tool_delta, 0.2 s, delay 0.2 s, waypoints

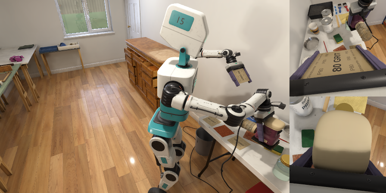R 692 737 724, 19 93 -30, -84 -1 -54, 98. L 700 568 1087, 30 64 -70, -92 0 -39, 111. Base. Camera 1669, -2 52 86, 100 4 0

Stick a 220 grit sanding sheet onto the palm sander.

R518506459513495453490 L500501499500500500489
